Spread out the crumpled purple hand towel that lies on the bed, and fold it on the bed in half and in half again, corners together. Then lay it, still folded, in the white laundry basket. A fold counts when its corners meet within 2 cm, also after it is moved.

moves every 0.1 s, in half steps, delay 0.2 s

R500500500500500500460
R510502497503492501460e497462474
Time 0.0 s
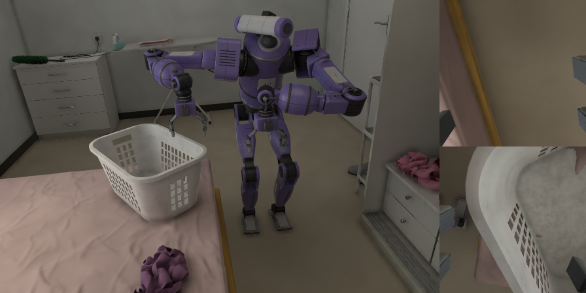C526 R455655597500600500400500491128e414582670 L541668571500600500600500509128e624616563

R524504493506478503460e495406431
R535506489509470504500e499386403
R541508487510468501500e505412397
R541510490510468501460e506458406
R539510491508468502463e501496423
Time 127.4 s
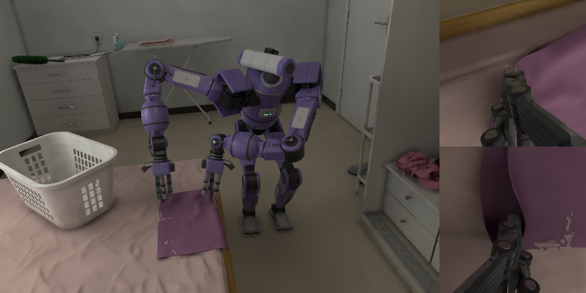C526 R421720575502597477508476403000e421588633 L475720577476595479509480402000e569662561

R509448439533500501500 L511448443530500503500
R509454432529500502500 L513454439527500503500
R510460427524500502500 L513460435522500501500e526474480
R511466420520500502500 L512466430517500502500
R509474416518500503500 L514472425517500502500
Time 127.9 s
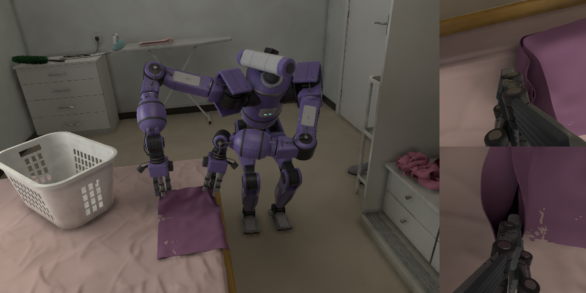C526 R424707558500600505509505401000e420592620 L478707561474596503509506401000e578657555

R510484418515500503500 L516484424514500501500
R512498417510500501500 L516498424508500502500
R512512417505498501500 L515512426504500502500
R510526418 L515526426
R511536420 L511534428
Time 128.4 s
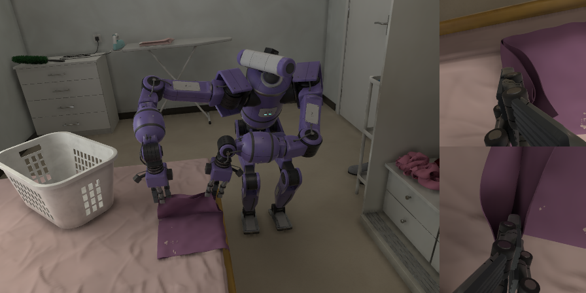C526 R427704536499598518509518402000e421603599 L482704541472595514509517402000e581653553

R509540425 L511538431
R509540428496500500500e526536438 L511538436
R507540436494500501500 L510540441495498499500
R506540443491500501500 L505540449492498498500
R504542451491500501500 L503542454490500499500
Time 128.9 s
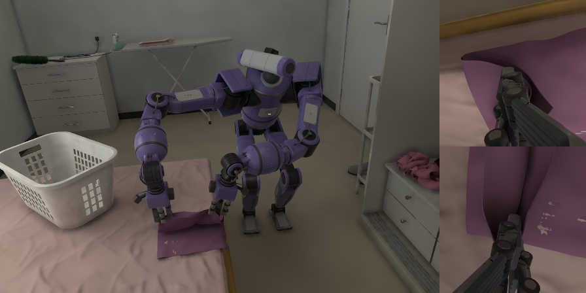C526 R430714515499599517509517402000e428615581 L485714523472595514509517402000e577653554

R504542451491500501500 L503540454490500499500
R507542452491500501500 L503540454490500499500
R505536460491500501500 L503534461493500500500
R501518478 L502518480496500500500
hold
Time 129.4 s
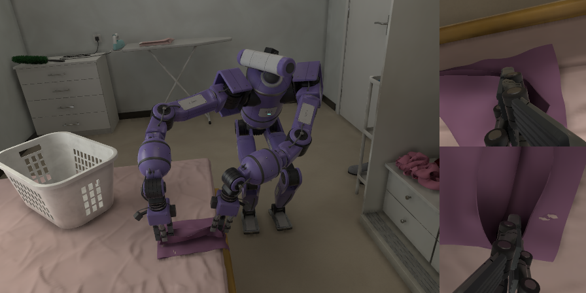C526 R432725503499600510509510401000e434625572 L486725511473596507509510401000e569654557

hold
hold
L500502500
hold
R500500500
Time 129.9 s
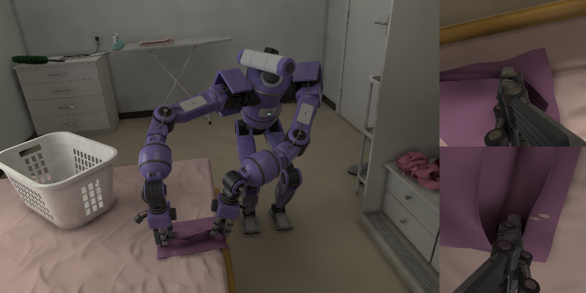C526 R432725502499600509509509401000e435625571 L487725510473596506509509401000e569654557

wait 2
R500502496507500500500 L504500500503500501500
R499504491512500500500 L508502498506498503500
R500504488514500501500 L510504497507498505500
R498502489515500503500 L509502499506500503500
R498502489515500503500 L511502498506500503500
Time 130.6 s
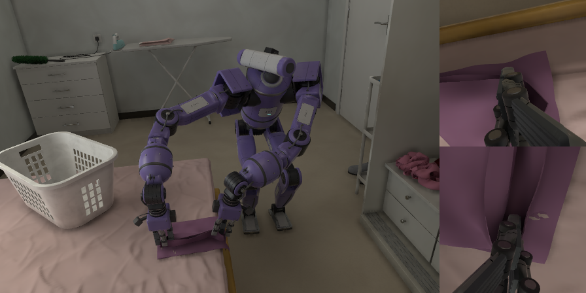C526 R432726500499599516509516402000e439629566 L488726510471595509510513401000e570654557

R499504491514500501500 L511502498506500503500
R499502494510500501500 L506502499505500501500
hold
R496500500
hold
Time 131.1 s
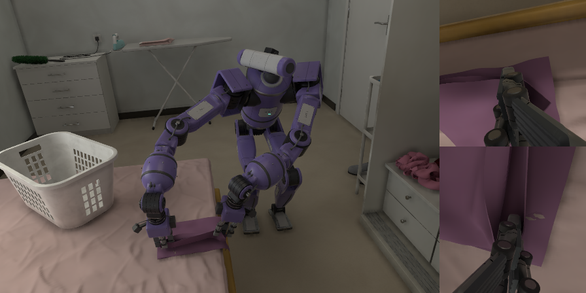C526 R432726499498596526509526404000e448635559 L489726509469594514509517402000e570654557

hold
R500500500500500500500 L503500501
hold
hold
hold
R497500499500500500534 L503502501500500500534
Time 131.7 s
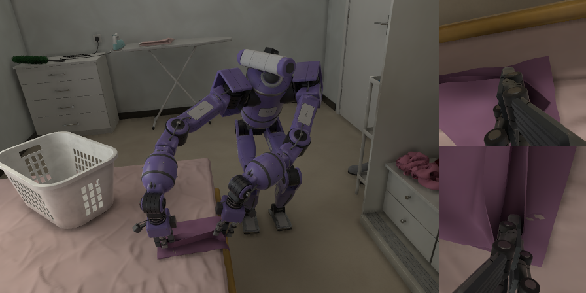C526 R432726499498596527509527404000e448635559 L489726509469594514509517402000e570654557

R497500499498500501500
R496500498 L502500499
R495500499
hold
L498500501
hold
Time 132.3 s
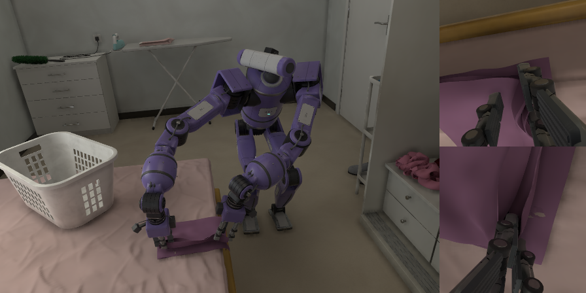C526 R432726498498597526509526404017e448635559 L490726509469594514509517402034e570655557

hold
hold
hold
hold
R501500497 L497500499
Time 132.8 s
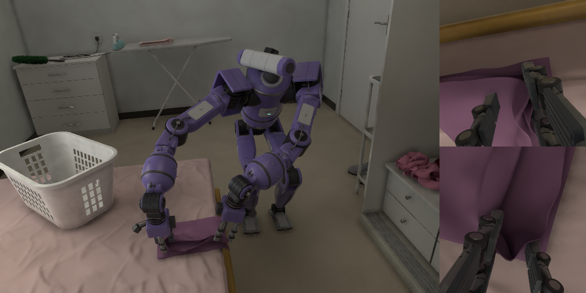C526 R432726498498597526509526404034e448635559 L490726509469594514509517402034e570655557

hold
R500500496
R499500494 L501500497
R501500490491500501500 L500500493496500500500
R502500483480500502500 L500500488489500502500
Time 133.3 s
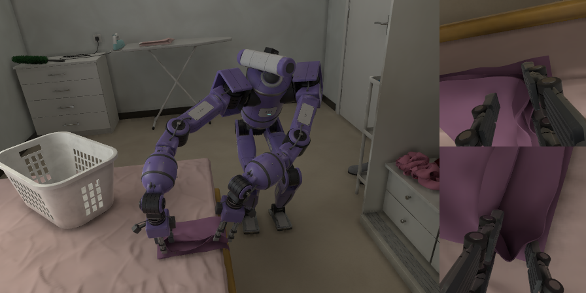C526 R432726497498597526509526404034e449636558 L489726509469594514509517402034e569654557

R500496479473500502500 L503498485485500502500
R504496475468500500500 L504498484485500502500
R501492474465500500500 L505494481482500501500
R501484474465500500500 L506486483482500501500
R502468476468500500500 L512470484480500502500
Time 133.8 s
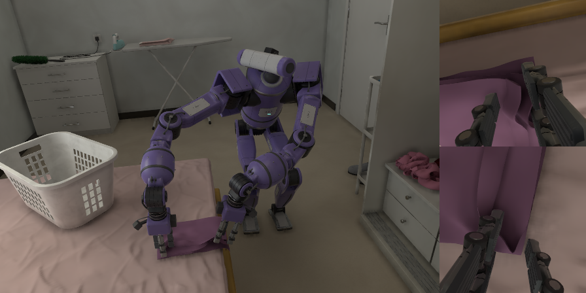C526 R432726491497600501509501400034e438628567 L490725505468595501509504401034e575656556

R502452480474500499500 L516458488480500502500
R502440492478500499500 L520448498480500502500
R499436503481500499500 L519444509482500501500
R497434523 L522446529484500500500e556484486
R496436541497500499500 L520450546486500499500
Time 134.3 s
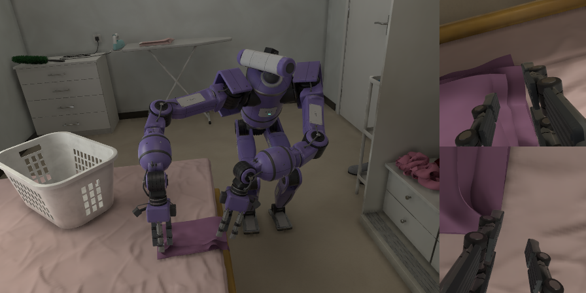C526 R432713488496597477509477403034e429618579 L494713504467593484509486401034e590655552

R496436553 L518450559487500498500
R495438554 L516452560489500497500
R496458537 L512468540492500498500
L505488516
R500502500
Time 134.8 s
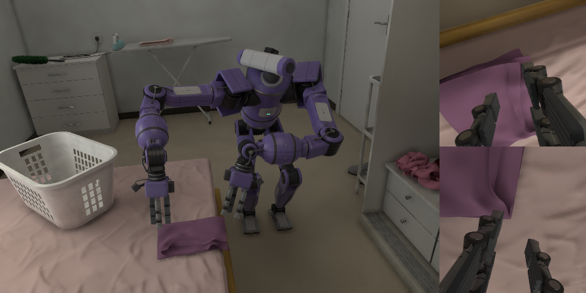C526 R431696500496597475509475403034e423606593 L499701517468590471510473404034e601652550

R501502497 L499502498
hold
hold
R503520512499496498466 L541492511501502506540
R507540524499494498500 L583484523501504513540
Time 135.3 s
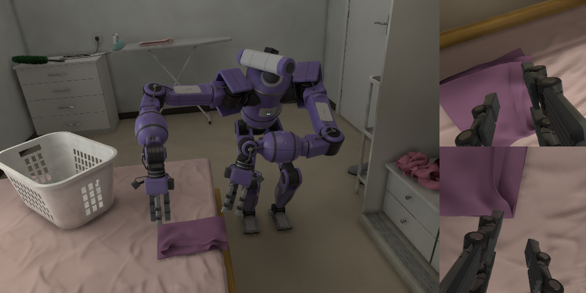C526 R431696500497597476509476403034e423606593 L499701517468591472509474404034e601652550

R510546529499494498500 L605482529503504517540e634510523
R509546527499494498500 L603484530503504517540
R507546528499494498500 L601484529502504515540
R507544528499494498500 L601484529502504515534
R507546528499494498500 L602482531505504516500
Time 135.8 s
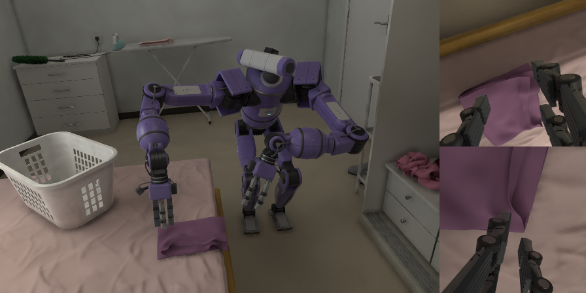C526 R434708507500597475514475404000e422607595 L524696524455585474510476404076e634654558

R507548524499494498500 L598484529504506514500
R507548517 L572488520502504511500
R506550510 L545494513501502506500
R504550502 L520498507
R503546494e508520474 Le505500504
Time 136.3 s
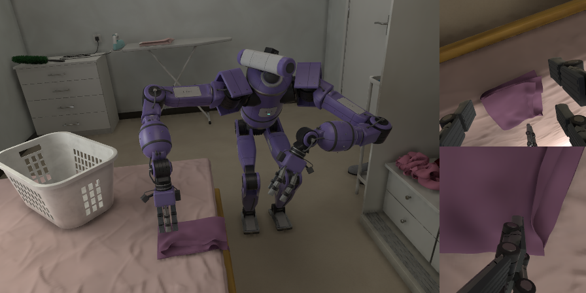C526 R435721512502597474517474405000e422610594 L546692530445580477509478403090e659652573

R506530483 Le503492498
R512510472500498500500
R512502470 L502498499
R513500467
R513500467 L502500499501500502500
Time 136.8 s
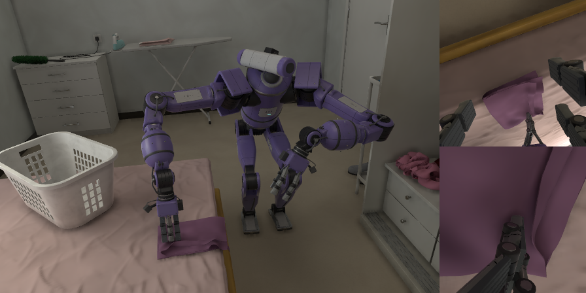C526 R438728507502597474518474405000e425615587 L546692531445580477509479403090e660650573

R514500469
R519498473
R522500478 L498500501
R526500489
R531500498
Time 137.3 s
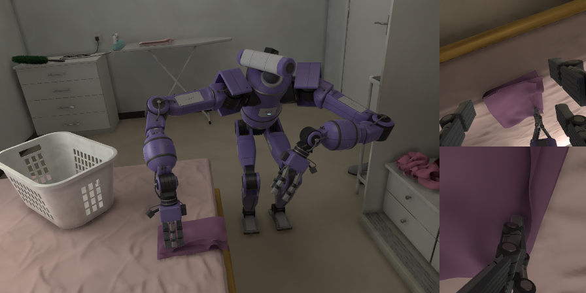C526 R442728499502597474518474405000e427619582 L546692531444580477509479403090e660650573

R535500500
R535500500
R536500502
R533500501
R522500501
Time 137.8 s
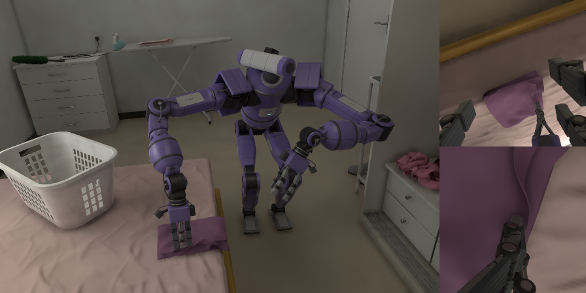C526 R451728499502597474518474405000e428619580 L546692531444580477509479403090e660650573

hold
hold
hold
hold
hold
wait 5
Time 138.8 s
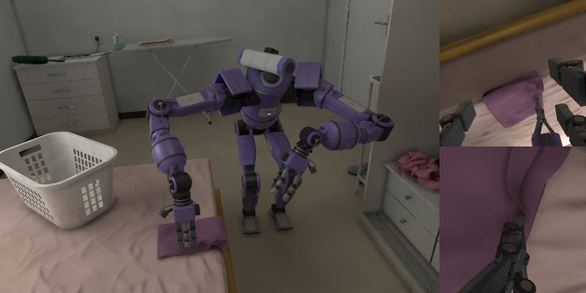C526 R454728499502597474518474405000e429620580 L546692531444580477509479403090e660650573

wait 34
R514500501
R532500502
R539500503
R536500502e507498489
R534500503
R536500502
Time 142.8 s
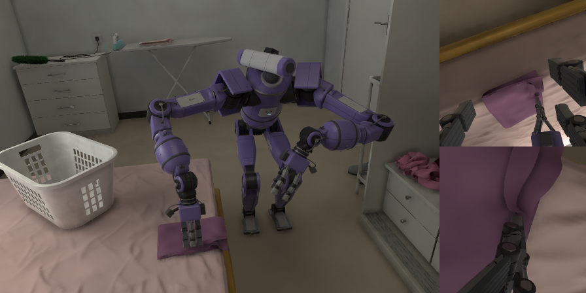C526 R461728500502597474518474405000e430620578 L546692531444580477509479403090e660650573

R537500504
R536500502
R536500502
R536500502
R533500501499502503500
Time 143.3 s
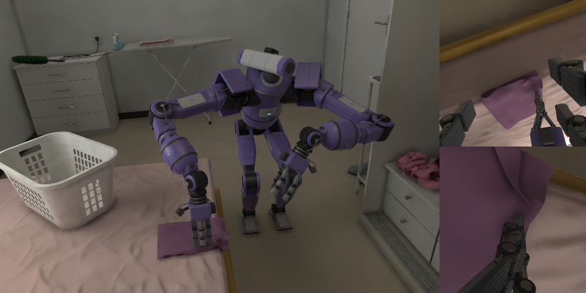C526 R471728501502597474518474405000e432621575 L546692531444580477509479403090e660650573

R533502501500502504500
R532502500500502507500
R531502498498502508500
R531502498499502510500
R530500496499504510500
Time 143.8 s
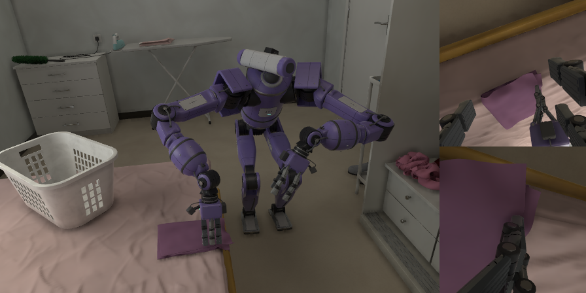C526 R480728501497596473517474405000e435624571 L546692531444580477509479403090e660650573

R530500496499504510500e525506471
R529500495501502509500
R529500490
R528498488
R522490490499500498500
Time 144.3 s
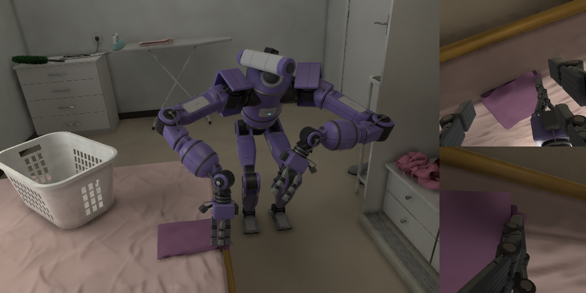C526 R488728499488596473517476405000e441627564 L546692531444580477509479403090e660650573

R514478492500498496500
R501458497501498490500
R488440503501496486500
R481432507501496486500
R483436507501496486500
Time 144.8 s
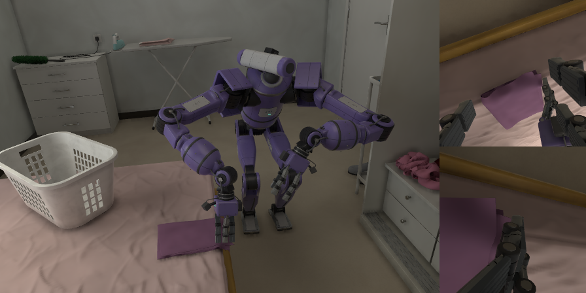C526 R490720498495596474517475405000e439623566 L546692531444580477509479403090e660650573

R490462503
R497486499
R500500500502500499500
L500500500
hold
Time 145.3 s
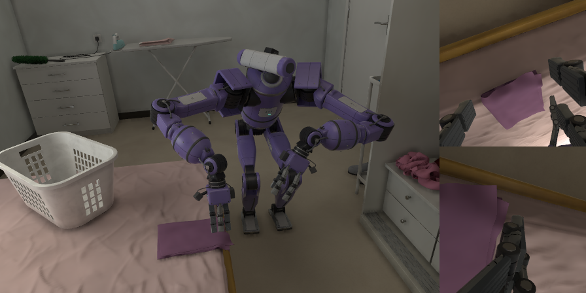C526 R488711499502597474517474405000e434618572 L546692531444580477509479403090e660651573

hold
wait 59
R463512501503500501500
R426524504504500500500
R409528507504500500500
R411526506505500501500e485488522
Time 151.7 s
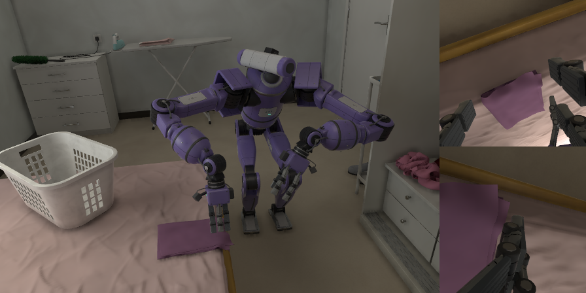C526 R483712499502597476517476405000e432617574 L546692531444580477509479403090e660650573

R412526505507500500500
R414526504505500501500
R421530507505500501500
R431528505504500500500
R454528501503500501500
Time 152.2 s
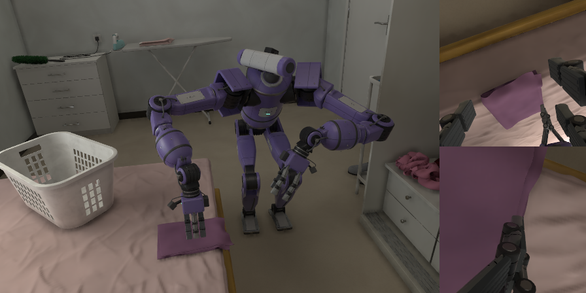C526 R459720501502598481518481403000e429617579 L546692531444580477509479403090e660650573

R478530501
R493532500
R496532500
R497520499
hold
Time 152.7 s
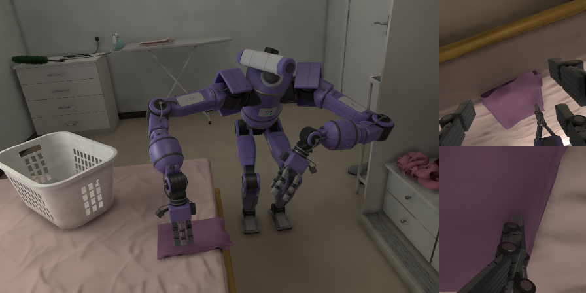C526 R450728501502599483518483403000e429621578 L546692531444580477509479403090e660650573

R495500496500502500500
R491500493500506500500
R488502491499508498500
R488500491499506498500
R488500491501506497500
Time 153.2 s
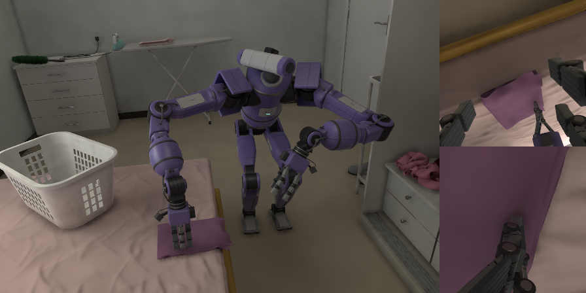C526 R449730500501598483515483403000e430622578 L546692531444580477509479403090e660650573

R488500491502506499500
R493500495500504500500
hold
hold
hold
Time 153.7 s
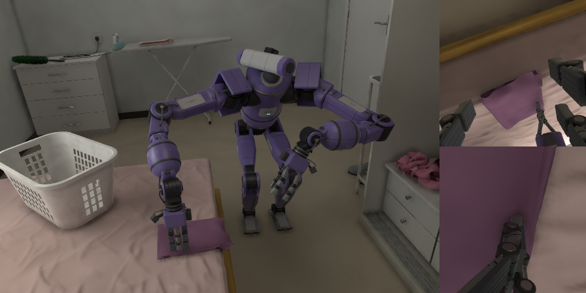C526 R446730498502599483510483402000e430622577 L546692531444580477509479403090e660650573

R499502498
hold
R500504500
hold
R496504498500502500500
R493504495500504500500
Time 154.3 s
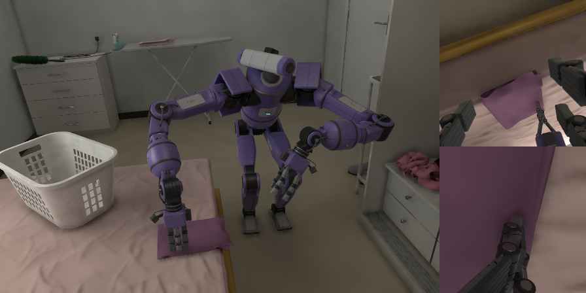C526 R446731498502598483510482402000e430623577 L546692531444580477509479403090e660650573

R488504495500506500500
R487504494500506500500
R485504495500506500500
R487504494499506498500
R491504496
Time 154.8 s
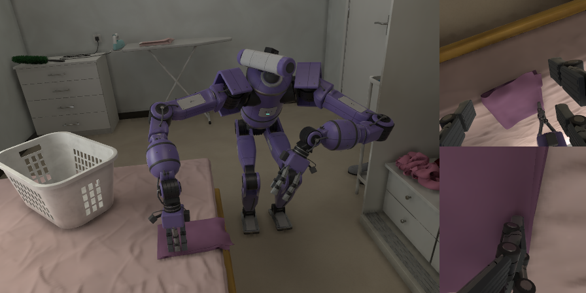C526 R444731497501598483505483402000e431623577 L546692531444580477509479403090e660650573

hold
hold
R498478501 L491514493500500500460
R498456501502502499500 L481528488497502499460
R504456502501512497500 L474534487489508502460
